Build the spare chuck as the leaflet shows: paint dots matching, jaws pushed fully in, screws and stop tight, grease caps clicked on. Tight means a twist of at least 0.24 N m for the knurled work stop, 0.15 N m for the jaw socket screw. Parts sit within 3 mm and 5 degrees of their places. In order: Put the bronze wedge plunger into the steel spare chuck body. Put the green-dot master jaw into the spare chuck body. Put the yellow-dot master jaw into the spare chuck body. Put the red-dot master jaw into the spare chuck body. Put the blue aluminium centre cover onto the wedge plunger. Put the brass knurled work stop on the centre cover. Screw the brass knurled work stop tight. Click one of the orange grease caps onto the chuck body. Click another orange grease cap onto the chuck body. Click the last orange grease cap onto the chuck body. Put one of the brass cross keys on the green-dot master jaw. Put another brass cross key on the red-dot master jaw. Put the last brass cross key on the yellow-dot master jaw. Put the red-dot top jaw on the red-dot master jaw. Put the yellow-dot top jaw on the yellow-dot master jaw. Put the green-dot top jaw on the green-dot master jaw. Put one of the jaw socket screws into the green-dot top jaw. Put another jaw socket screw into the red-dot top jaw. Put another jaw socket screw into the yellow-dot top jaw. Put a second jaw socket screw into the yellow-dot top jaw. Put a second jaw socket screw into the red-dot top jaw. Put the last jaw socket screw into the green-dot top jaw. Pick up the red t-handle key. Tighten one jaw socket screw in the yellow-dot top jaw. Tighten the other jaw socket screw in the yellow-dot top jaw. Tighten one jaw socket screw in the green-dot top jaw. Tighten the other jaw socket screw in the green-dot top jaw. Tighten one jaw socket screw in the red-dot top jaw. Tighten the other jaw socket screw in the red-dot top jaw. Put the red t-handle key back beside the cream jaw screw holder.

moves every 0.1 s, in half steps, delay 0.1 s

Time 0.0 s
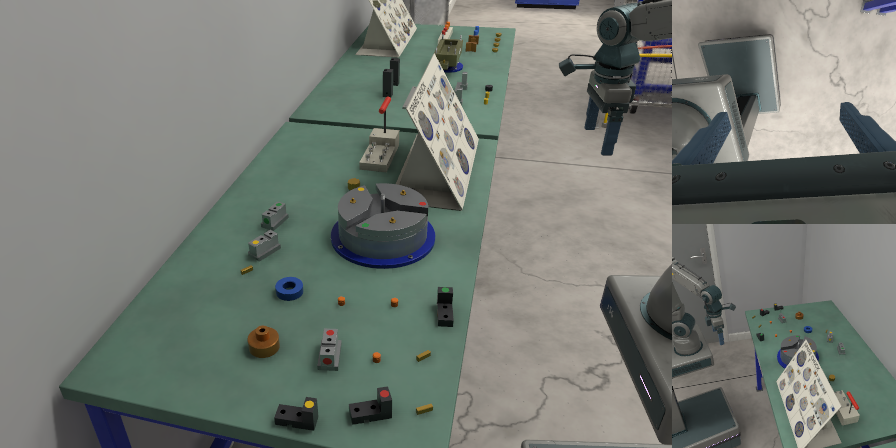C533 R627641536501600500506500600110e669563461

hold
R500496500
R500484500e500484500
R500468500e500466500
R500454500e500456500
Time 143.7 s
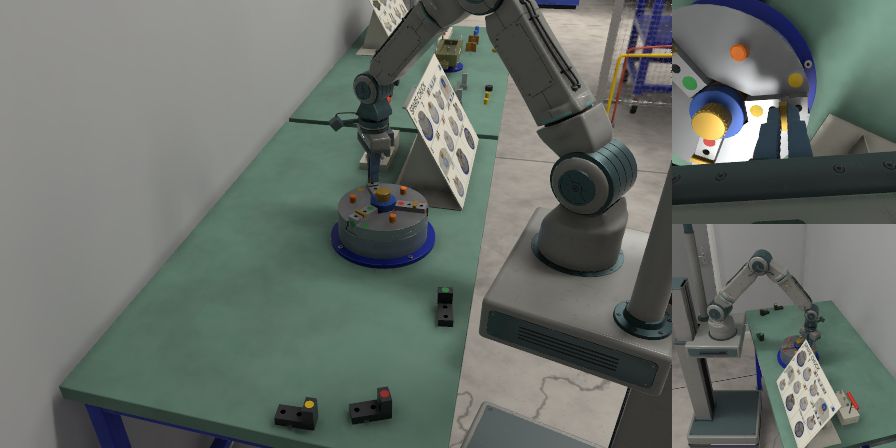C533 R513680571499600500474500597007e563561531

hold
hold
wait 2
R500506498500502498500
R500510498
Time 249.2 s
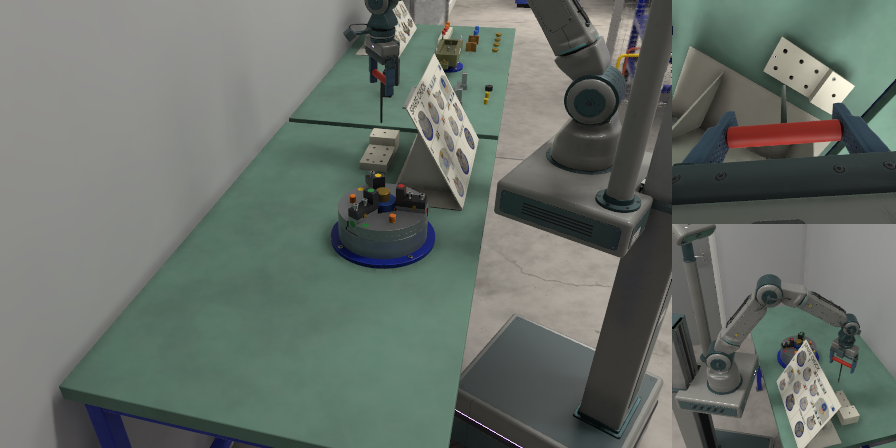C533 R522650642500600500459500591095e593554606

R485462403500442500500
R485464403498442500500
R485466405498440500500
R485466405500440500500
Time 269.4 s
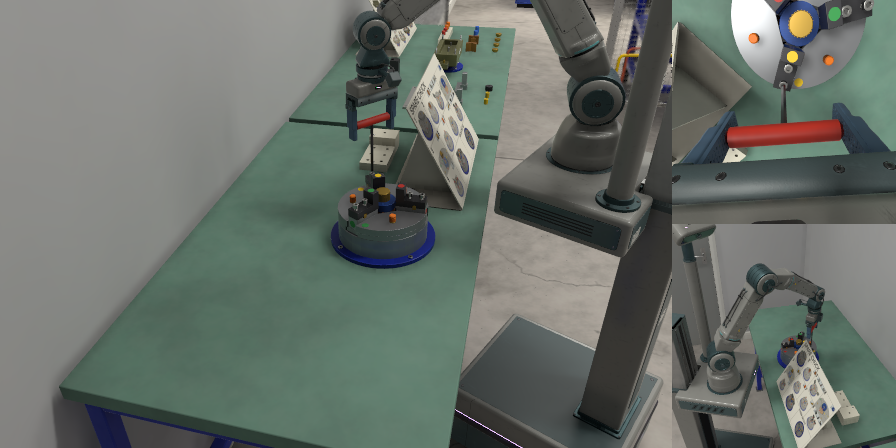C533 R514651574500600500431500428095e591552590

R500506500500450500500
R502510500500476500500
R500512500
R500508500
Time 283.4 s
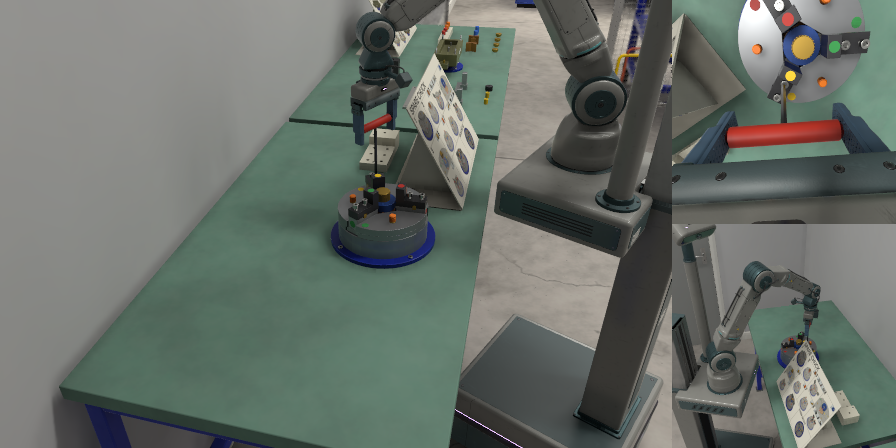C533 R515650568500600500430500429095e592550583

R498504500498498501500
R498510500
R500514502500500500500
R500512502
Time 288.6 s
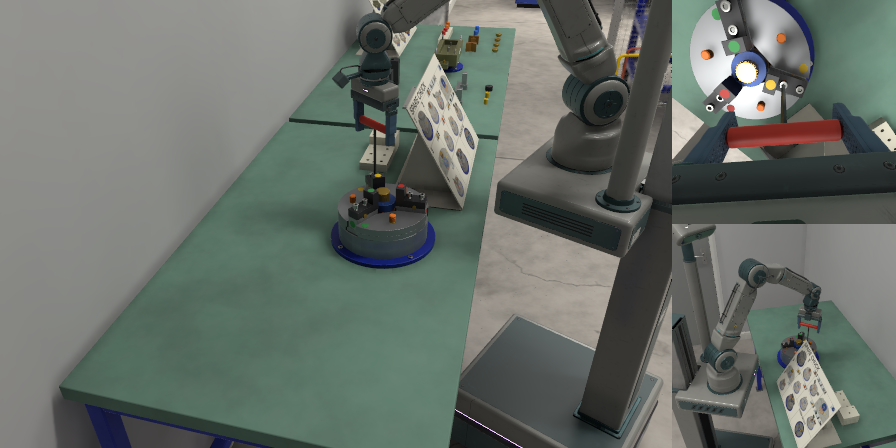C533 R515650568500600500424500565095e592550573

R502500499500388500500
R500498500500388500500
R500498500500390500500
R500500500500390502500
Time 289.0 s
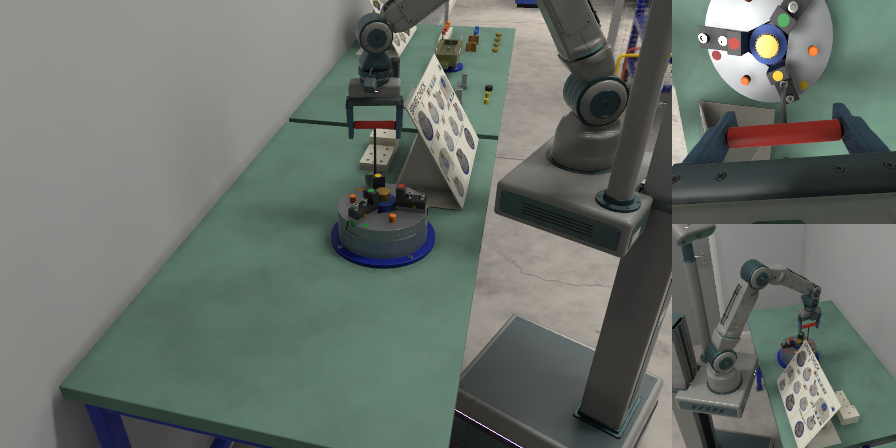C533 R515650567500600500401500486095e592550578

R502500500500390502500
R502500500500390500500
R500500500500394500500e496502516
R500502500500420500500
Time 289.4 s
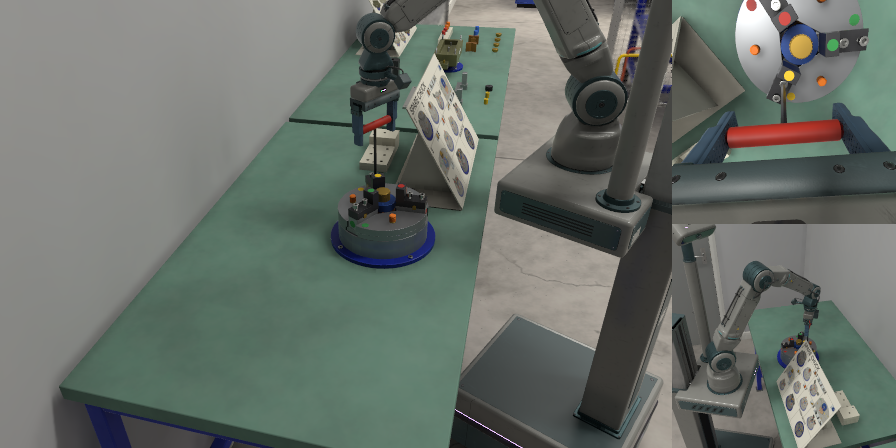C533 R515650568500600500443500418095e591550583

R500504500500452500500
R500510500500476500500
R500514502
R502510500
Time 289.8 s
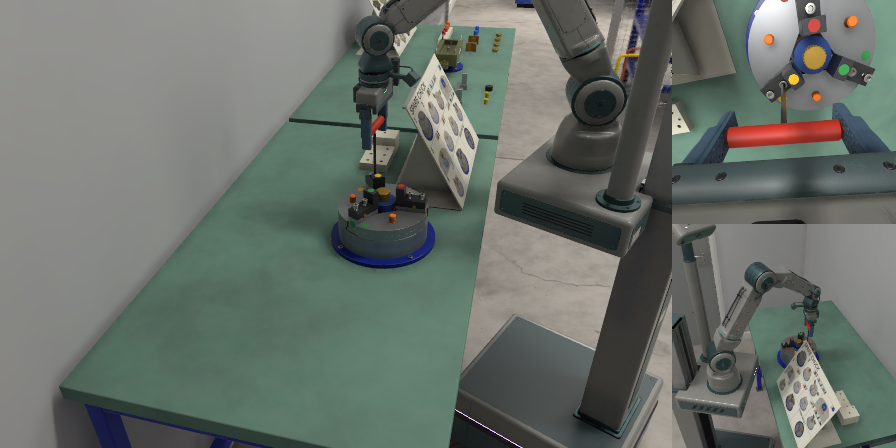C533 R515652567500600500464500407095e591551584

hold
hold
hold
R500502500500516500500
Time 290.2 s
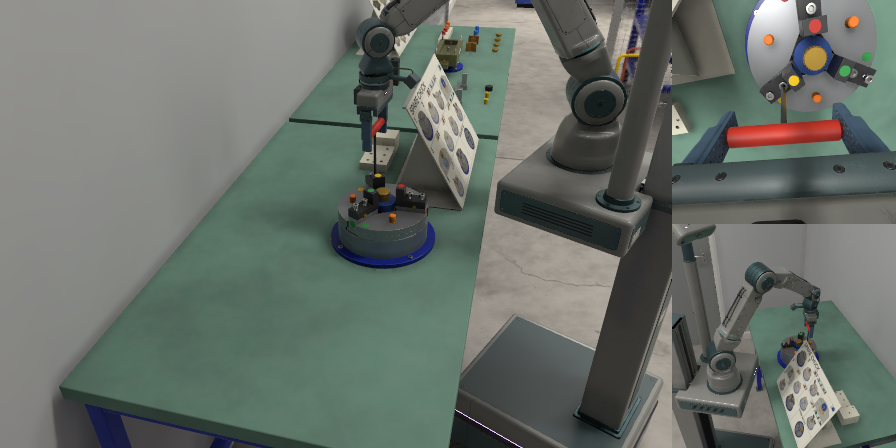C533 R515653567500600500463500407095e590551584

R500502500500536500500
R500502500500566500500
R500502500500590500500
R500502500500602500500
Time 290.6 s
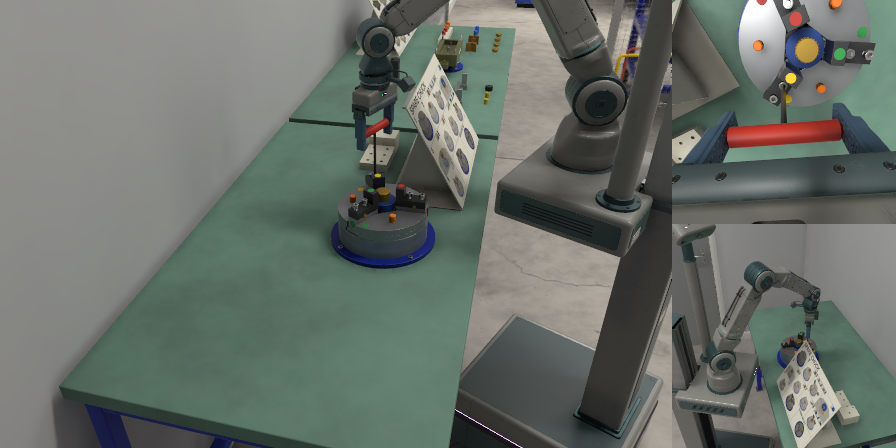C533 R515653568499600500426499433095e591551581

R500502500500606500500
R500502500500606498500
R500502500500606500500e499502473
R500502500500606500500
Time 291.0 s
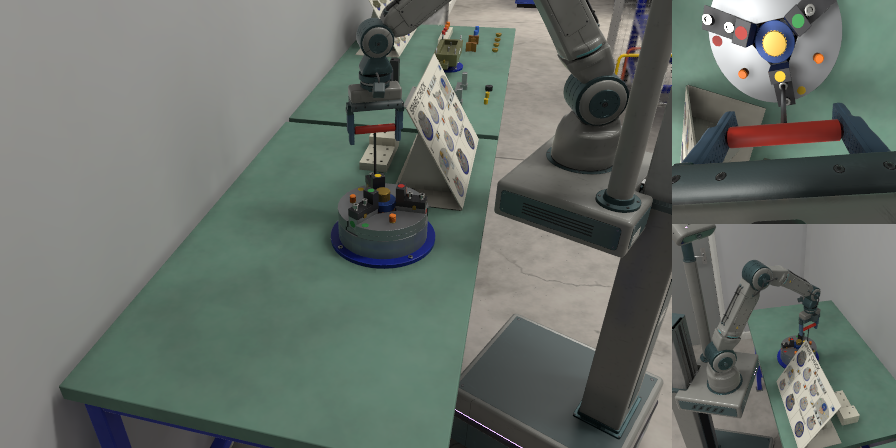C533 R515653568500600500400500506095e591551576

R500502500500604500500
R500502500498604500500
R500502500498606500500
R500502500500606500500
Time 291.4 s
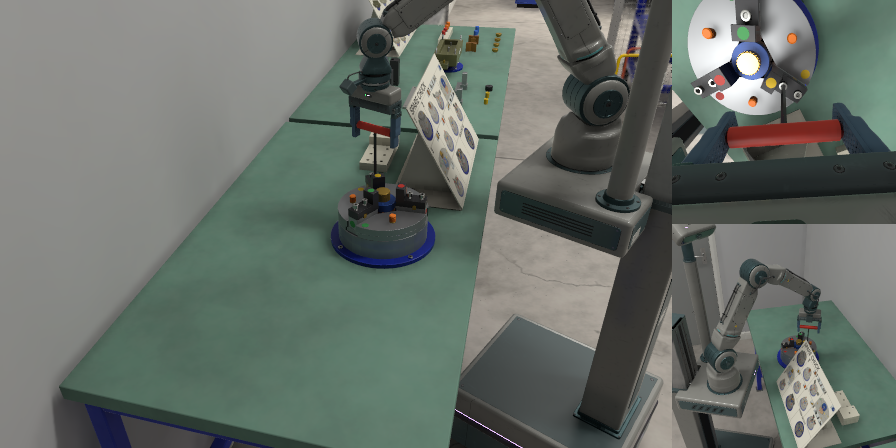C533 R515653568500600500427500569095e591551573

R499502498500604500500e499502471
R498502500500604500500
R500502500500606502500
R500502500500606502500
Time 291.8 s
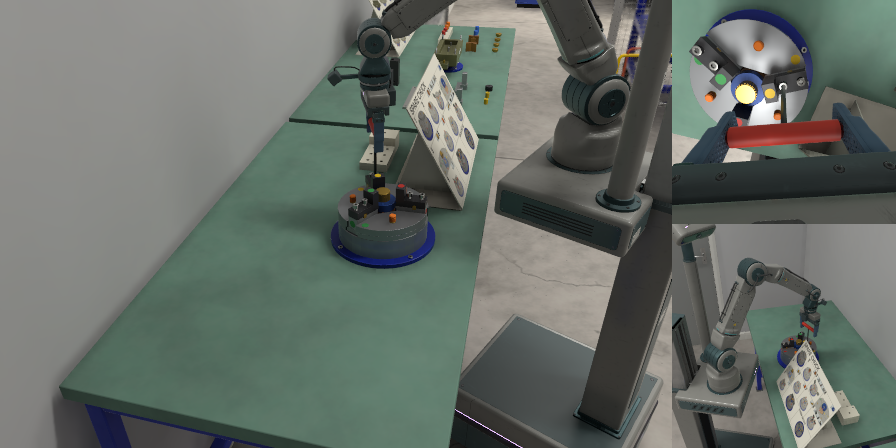C533 R515653568500600501508499600095e592551566

R500502500500604502500
R498502500500604500500
R498502500500604500500
R498502500500604502500e502506469
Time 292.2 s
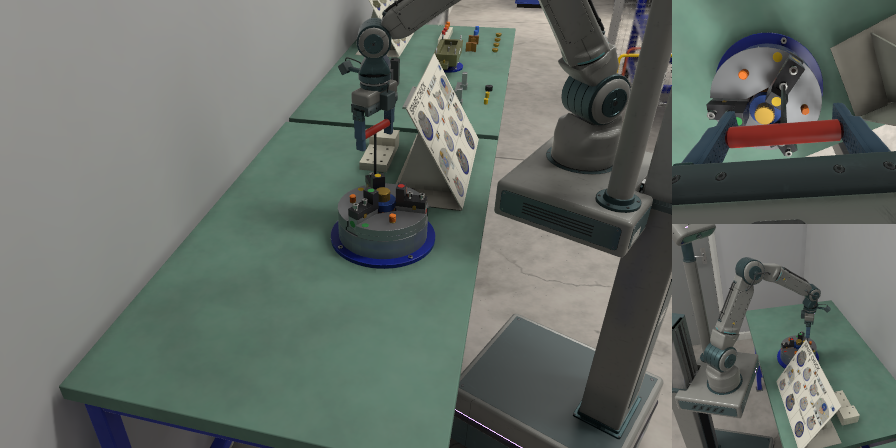C533 R515653568501600501577499564095e591552562

R500502500500606502500
R499502498500606502500
R498502500500604502500
R498502500500604502500
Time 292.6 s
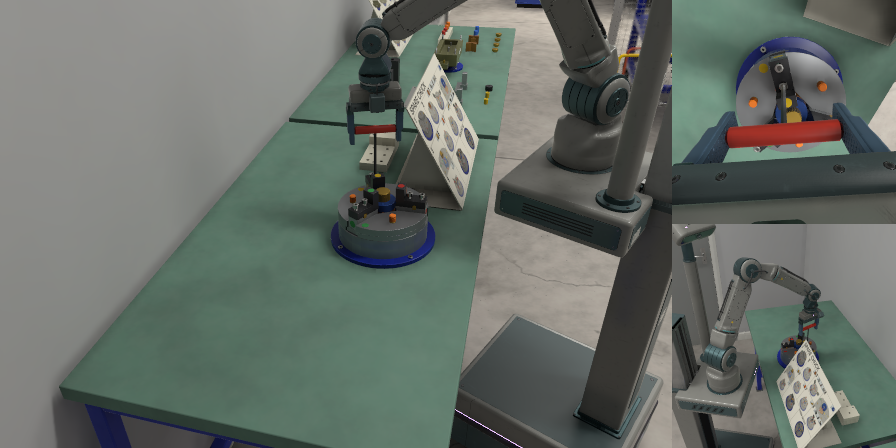C533 R515653568501600500600499490095e592554555

R498502500500606502500
R498502500501606502500e500514461
R498500500501594502500
R498492500502544500500
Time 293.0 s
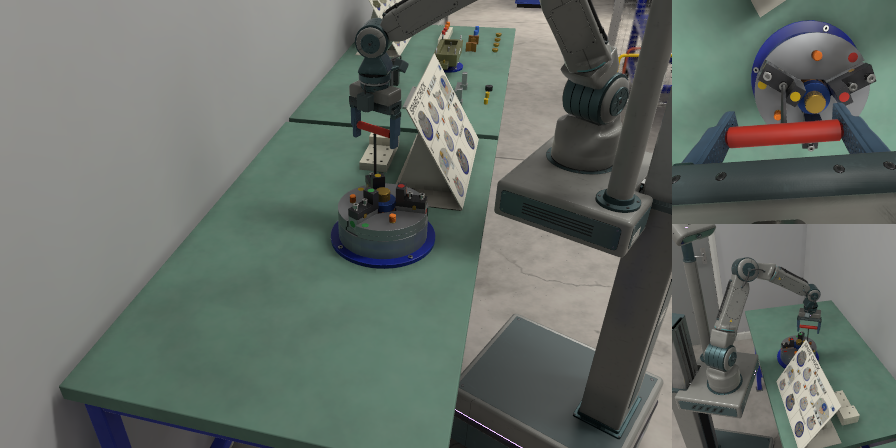C533 R515653567501600500565500424095e592556548

R500482502500488500500
R500484502500436502500
R500494500500404502500
R500500498500392500500
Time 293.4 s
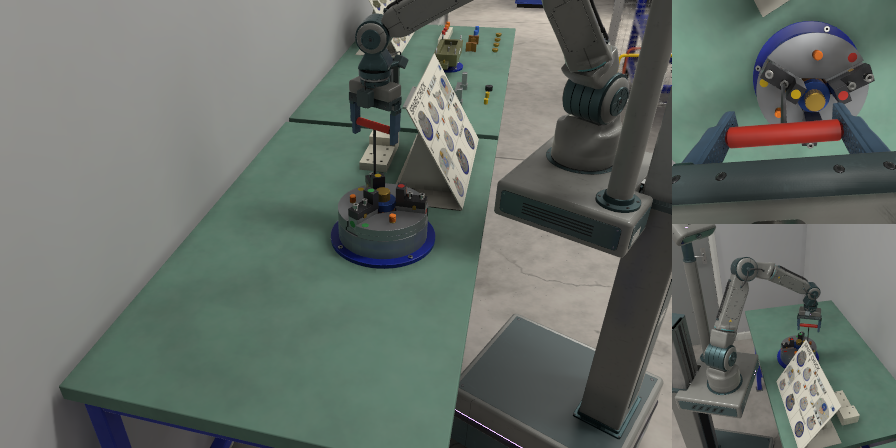C533 R515651567500600500589500453095e593554552

R500498500500390500500
R501498502500390500500
R501498502500390500500
R500500500500390500500e498496522
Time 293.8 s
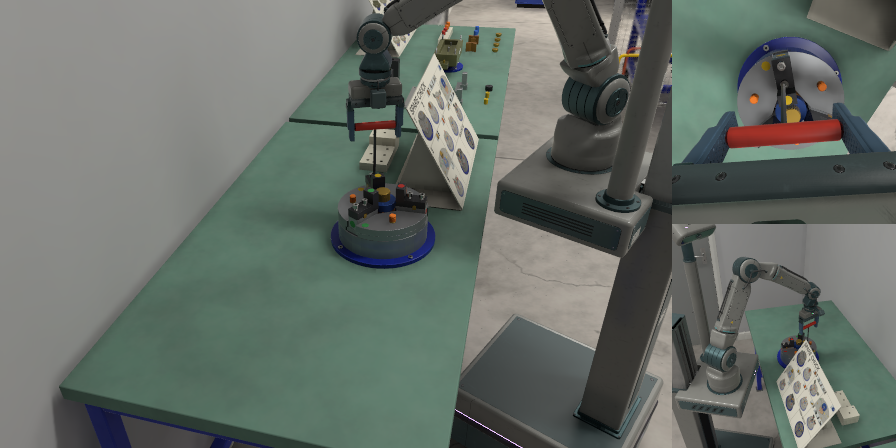C533 R515651568500600500597500524095e593552558

R500500500500390500500
R500500500500390500500
R500498502500390498500
R500498500500390500500
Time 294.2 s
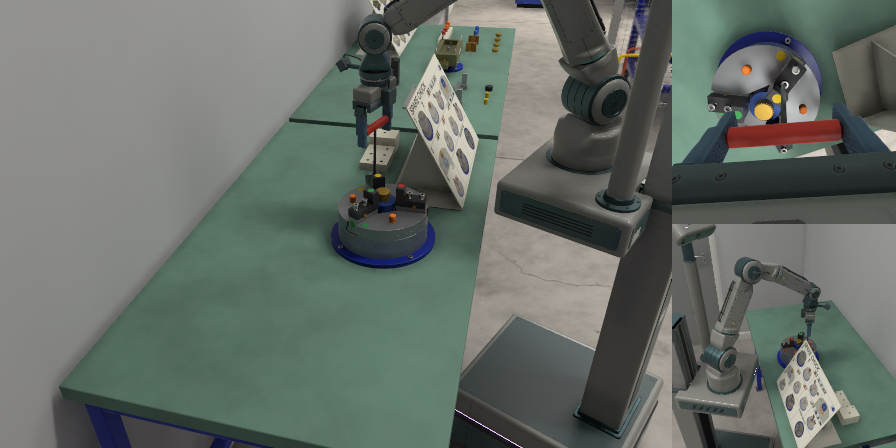C533 R515651568500600500538500593095e593551565

R500500500500390500500
R500500500500390500500
R500498500500390500500e500498516
R500498500500390500500
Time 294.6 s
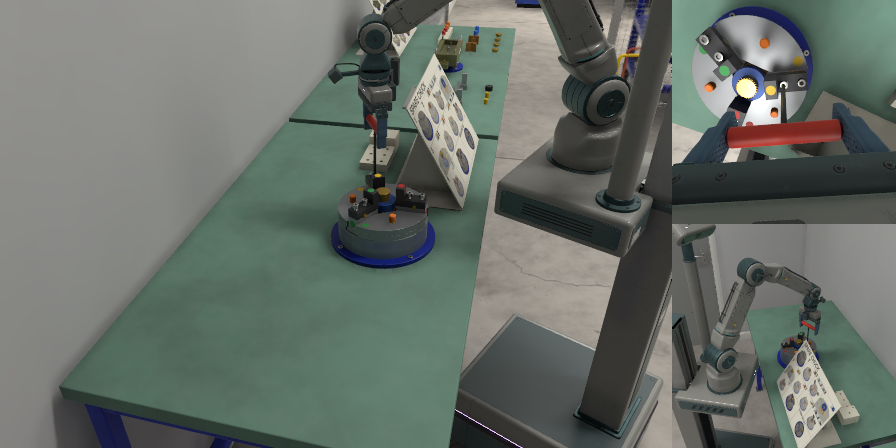C533 R515651568500600500466500594095e592550569

R502500500500388500500
R500500502500388500500
R500500500500390500500
R500500498500390500500
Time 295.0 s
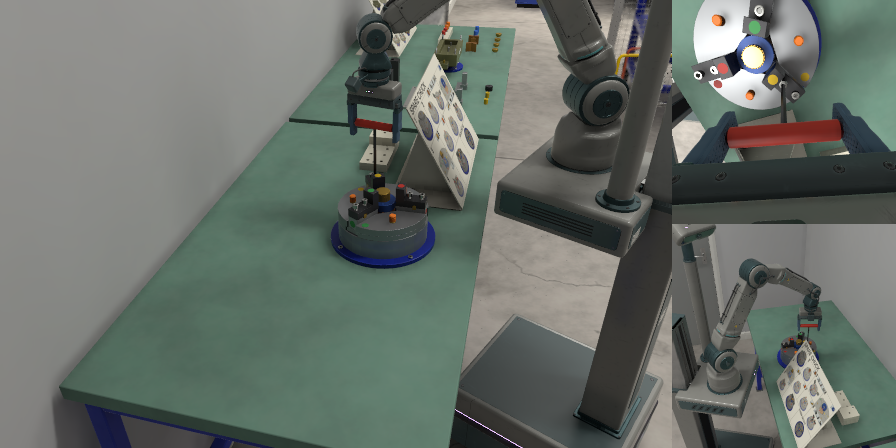C533 R515651568500600500407500537095e592550574

R500500500500390500500
R500498502500390500500e500500516
R500498500500390502500
R500500498500390502500
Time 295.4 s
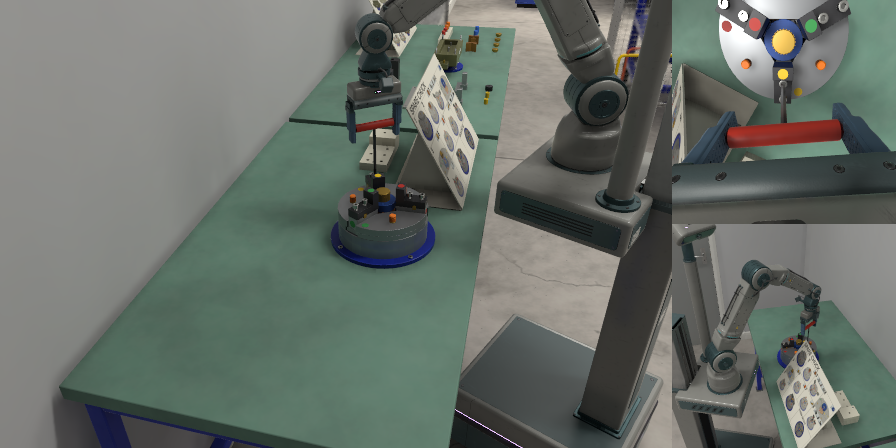C533 R514650567500600500415500447095e592550579

R502500500500394500500
R500502502500420500500
R500504500500450500500
R500510500500476500500
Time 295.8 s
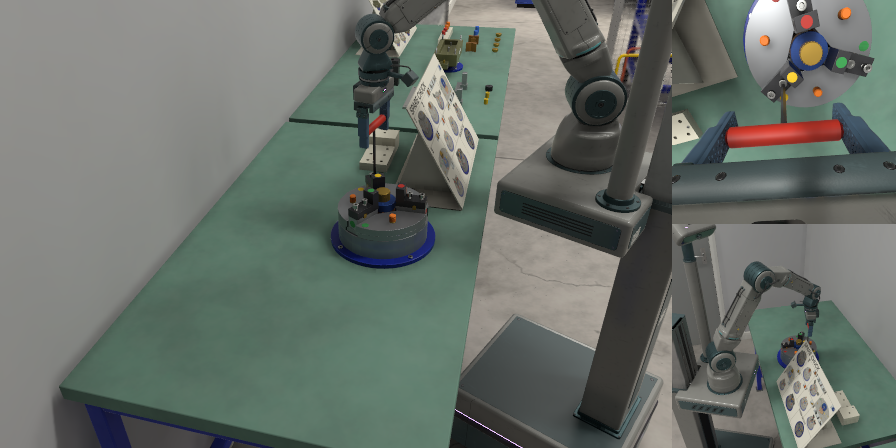C533 R514651568500600500457500409095e591551583

R500514500
R502510500
hold
R500500500
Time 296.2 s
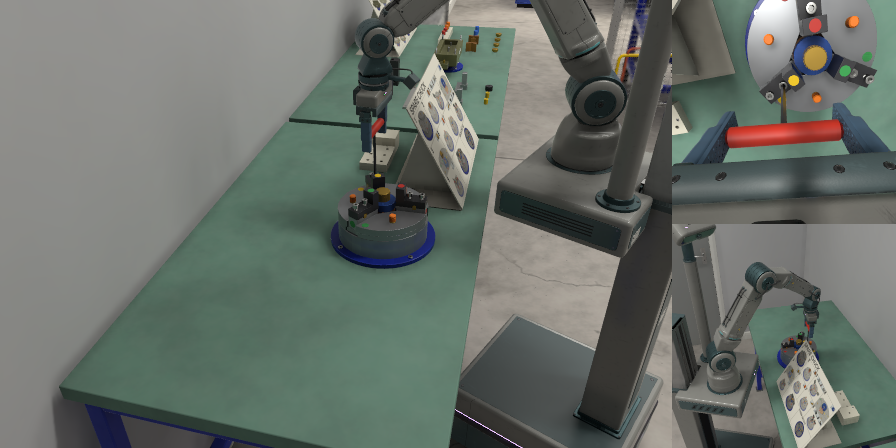C533 R515653567500600500464500407095e590551583

hold
R500500500500502500500
R500502500500516500500
R500502500500534500500
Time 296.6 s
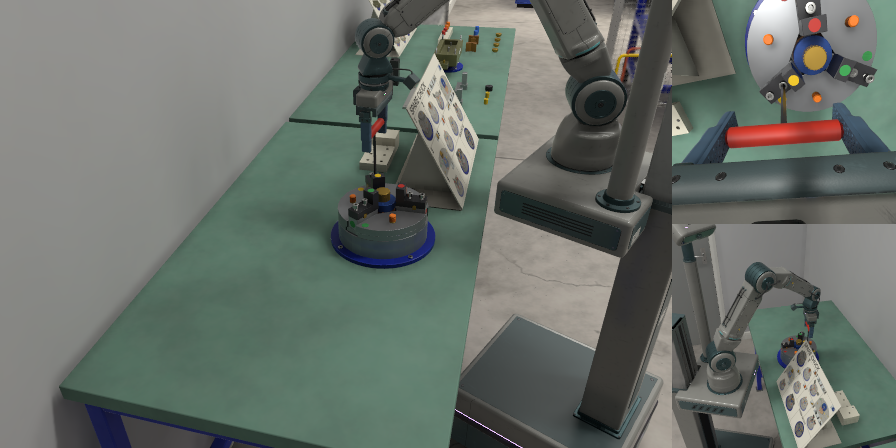C533 R515653567500600500462500408095e590551583

R500502500500564500500
R500502500500590500500
R500502500500604500500e501498471
R500502500500606500500
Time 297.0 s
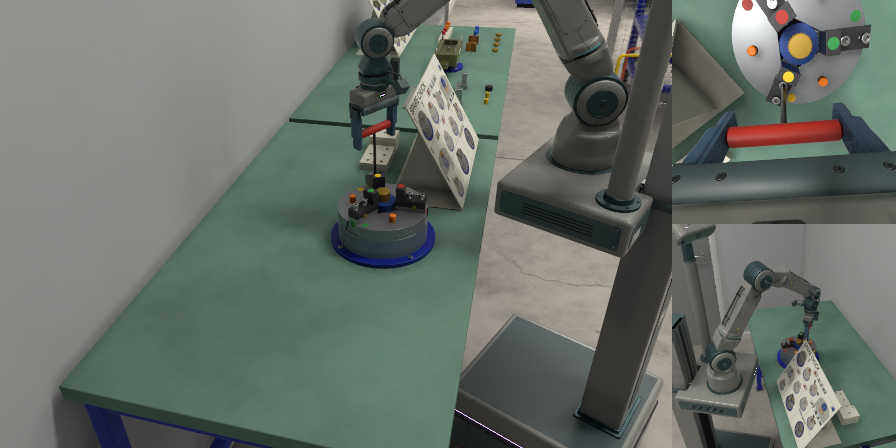C533 R515653568500600500414500449095e591551579

R500502498500606500500
R500502498500606500500
R500502500498606500500
R500502500498604500500
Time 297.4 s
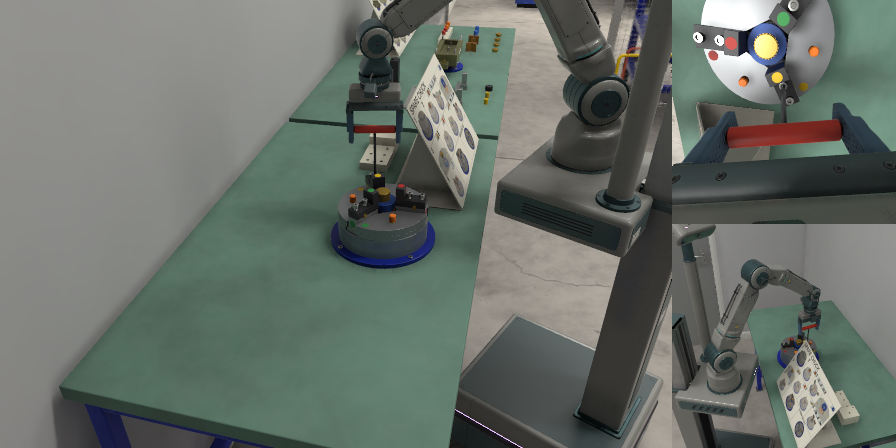C533 R515653568500600500403500526095e591551574

R500502498500604500500
R500502498500606500500e501502471
R500502498500606500500
R500502500500604500500
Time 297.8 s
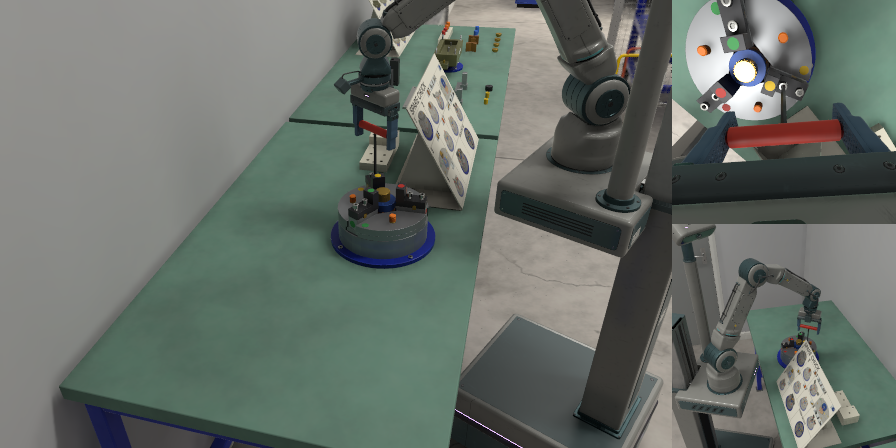C533 R515653568500600501451499587095e591551569

R500502500498604501500
R500502500498606501500
R499502498500606500500
R499502498500604500500e499506471
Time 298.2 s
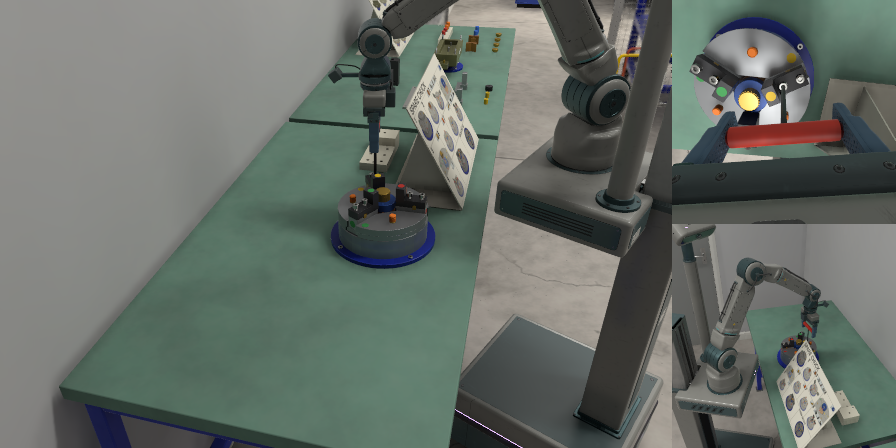C533 R515653568500600500518500598095e592551566

R499502498500604502500
R500502498500606502500
R499502498498606501500
R498502500498604501500
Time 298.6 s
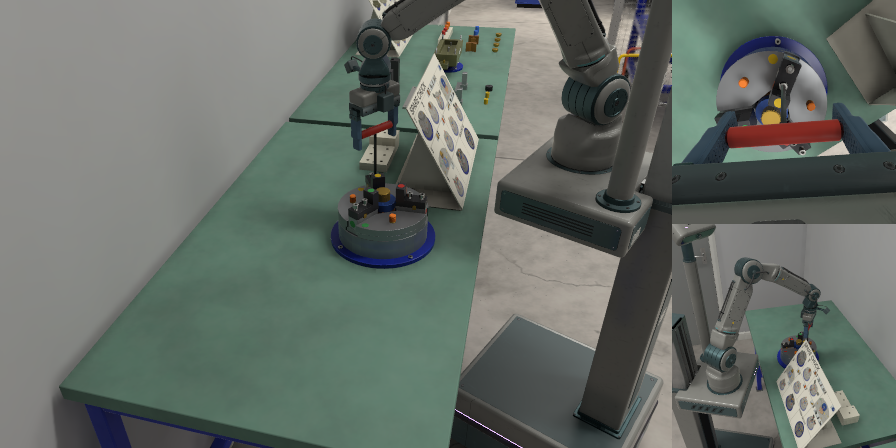C533 R515653568501600501588499547095e592553559

R499502498500604502500e500508467
R499502498500604502500
R499502498500604502500
R498502500500606502500
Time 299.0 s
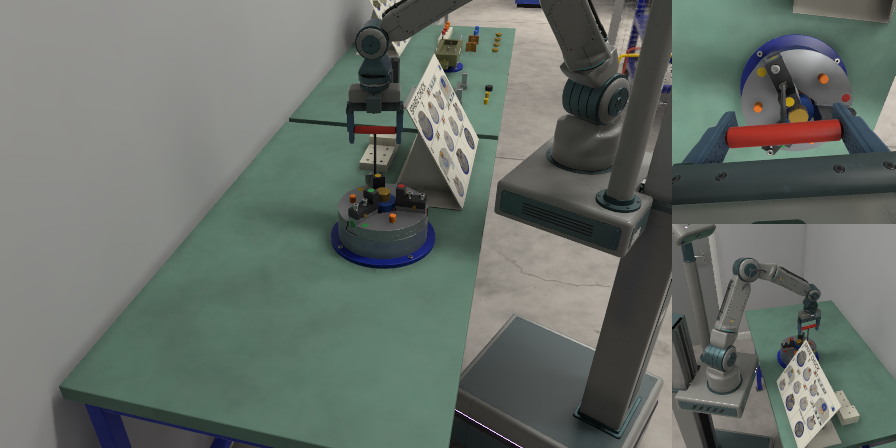C533 R515653567501600500596499471095e591555552

R498502501500606502500
R498500500501594502500
R498492500502544500500
R500482502500488500500e506496500
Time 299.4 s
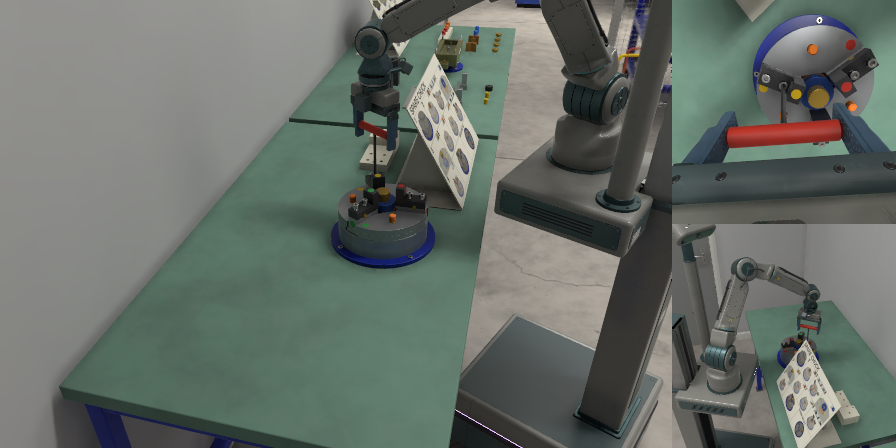C533 R515653567501600500562500422095e591557547

R500484502500438502500
R500494500500404502500
R500498500500390500500
R500498500500390500500
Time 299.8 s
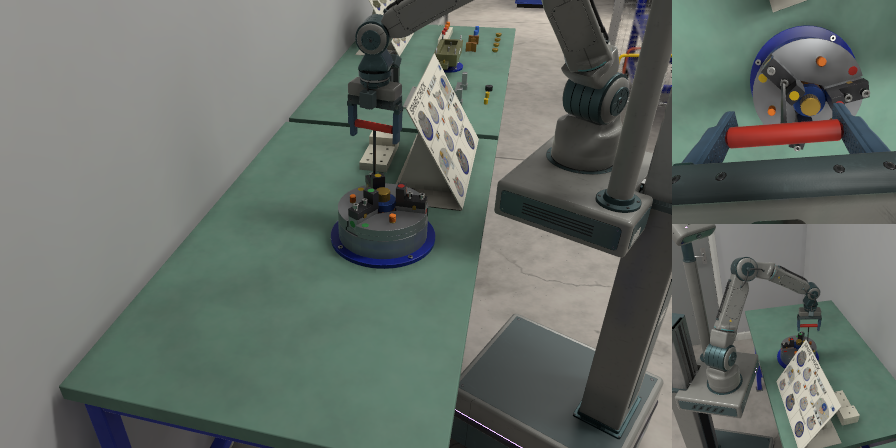C533 R515651567500600500596500473095e593554553

R500498500500390500500
R502500500500390500500
R502500500500390500500
R502500500500390500500e498496522
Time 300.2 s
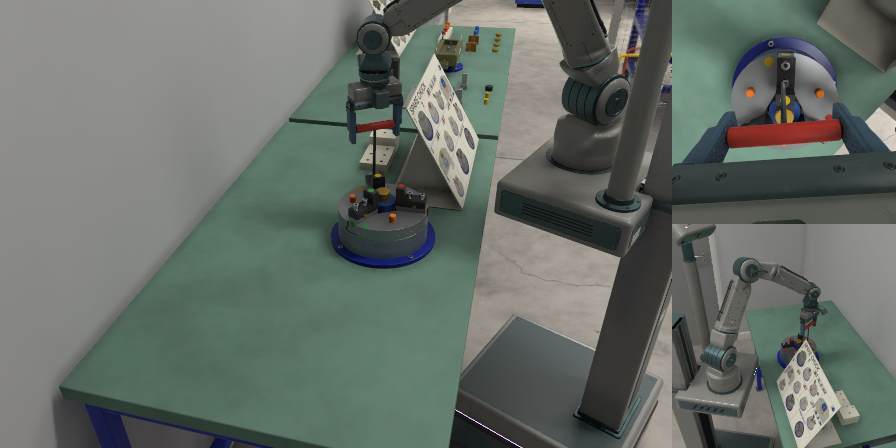C533 R515651567500600500585500553095e593552560

R500498502500390500500
R500500500500390500500
R500500502500390500500
R500498502500390500500
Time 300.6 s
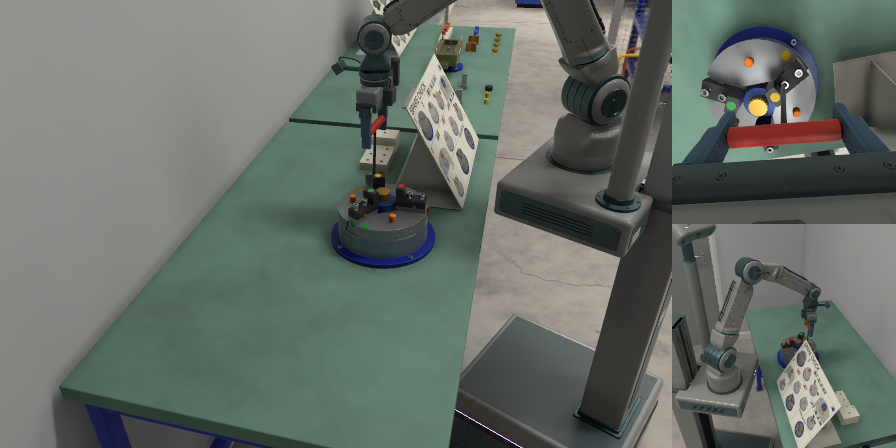C533 R515651567500600500528500596095e593551564

R500498500500390500500
R500500500500390500500
R500500500500390500500e498500516
R500498500500388500500
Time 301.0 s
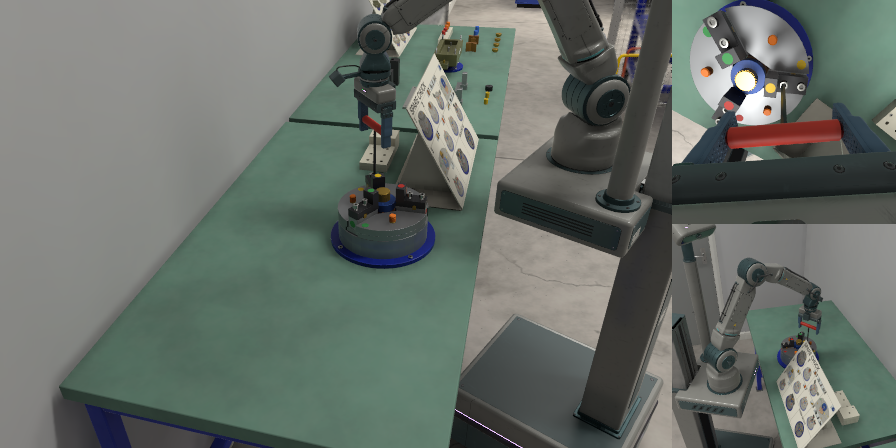C533 R515651568500600500447500585095e592550570

R500498500500388500500
R500500502500390500500
R500500500500390500500
R500500498500390502500
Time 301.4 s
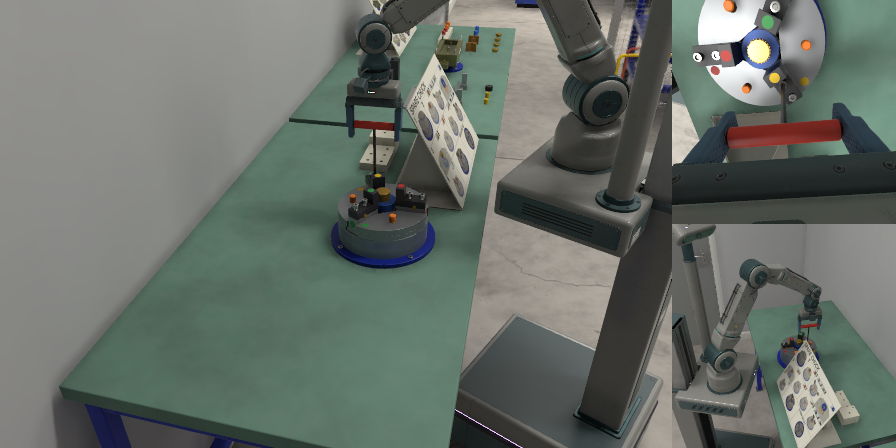C533 R514651568501600500400501507095e592550575

R500500500500390502500
R500500502500390500500e498500516
R500500500500390500500
R500500498500394500500
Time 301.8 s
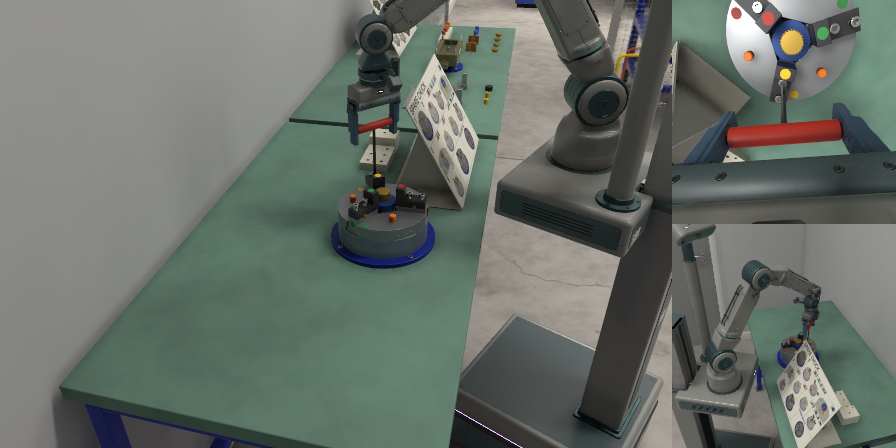C533 R514651568500600500421500439095e591550578

R502500500500420500500
R500504500500450500500
R500510500500476500500
R500514500
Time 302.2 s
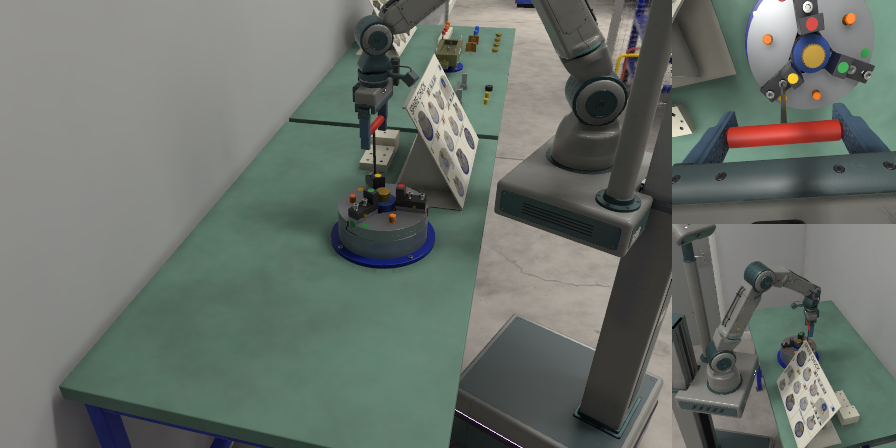C533 R514652567500600500463500407095e590551582

hold
R500504500
R500500500500500502500
hold
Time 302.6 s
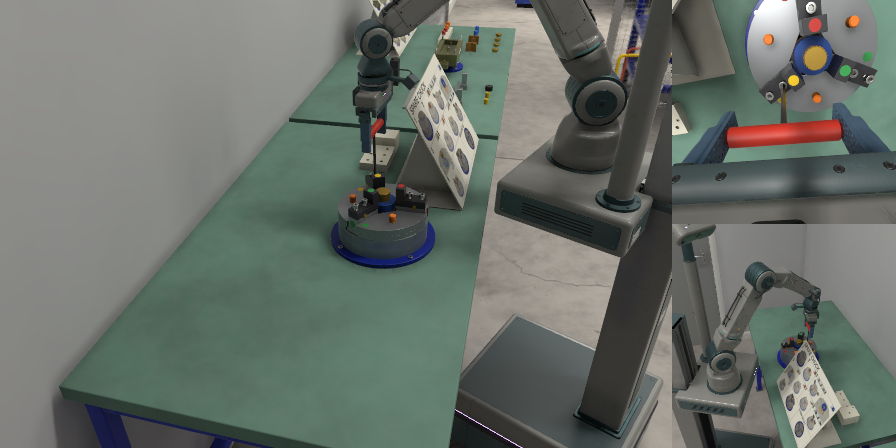C533 R514653567500600500464500407095e590551582

hold
R498502500500516500500
R498502500500536500500
R500502500500566502500
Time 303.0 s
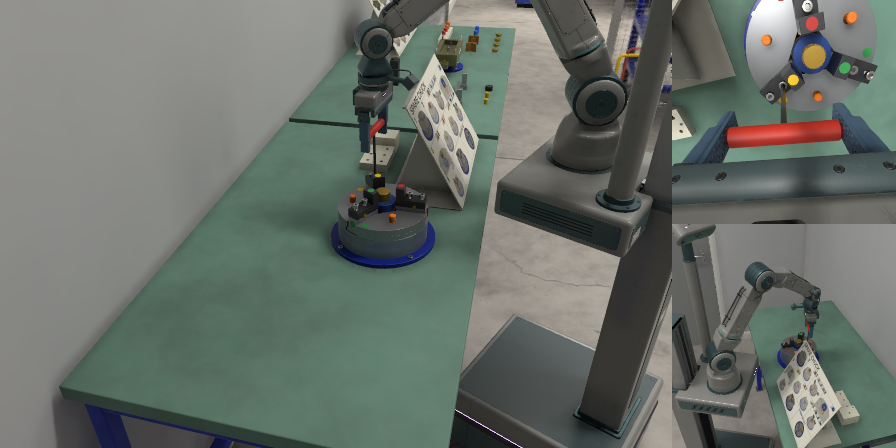C533 R514653567500600500456500410095e590551582

R500502500500592502500
R500502500500602500500
R498502500500604500500e501500471
R500502498500606500500
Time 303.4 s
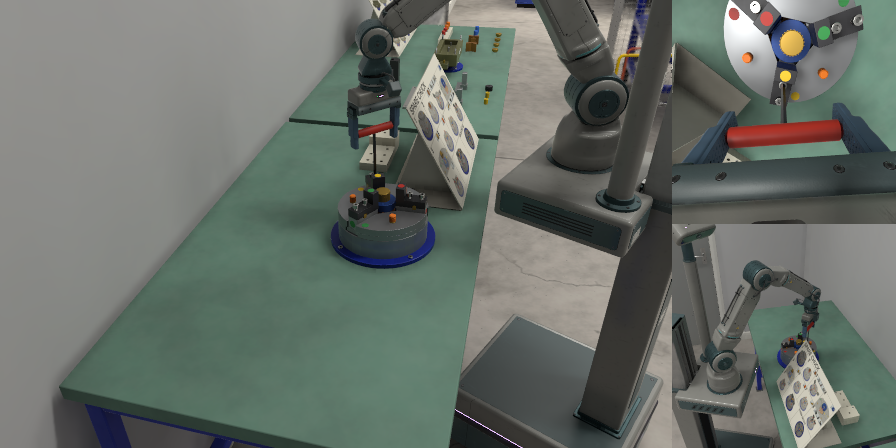C533 R514653568500600500406500466095e590551577

R500502498500606502500
R500502500500606502500
R498502500498606500500
R498502500500606500500
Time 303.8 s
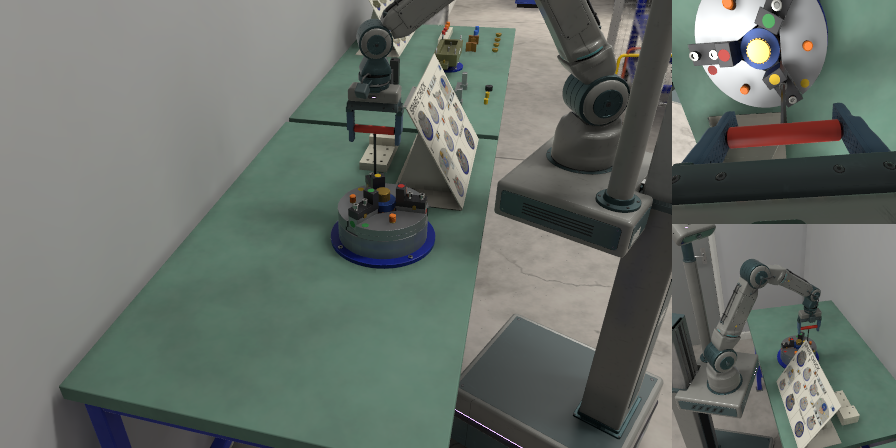C533 R515653568500600500406500535095e591551573

R500502500500606500500e501502471
R500502500500606502500
R500502498500604502500
R500502498500604500500
